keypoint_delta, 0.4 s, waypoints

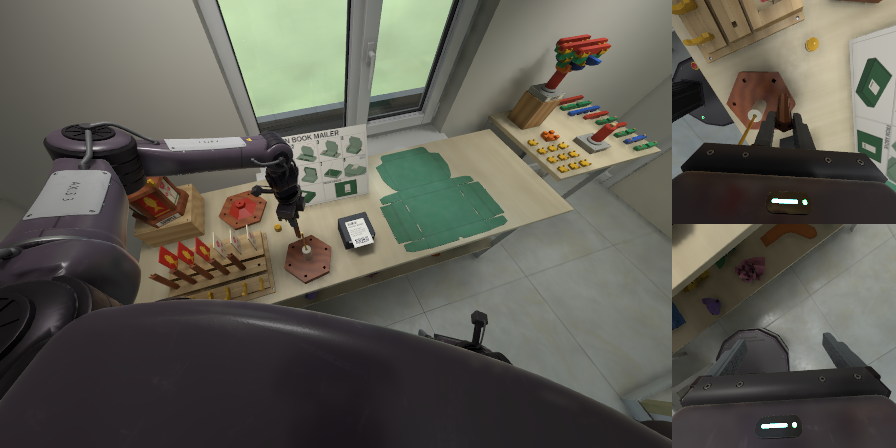R 293 680 47, 7 94 33, 97 0 -22, 110. L -140 639 405, 0 100 0, 14 0 99, 24. Base. Camera 820, 0 85 52, 100 0 0

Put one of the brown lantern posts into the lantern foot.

R500500500 L578503479487499475512499523 B500500500
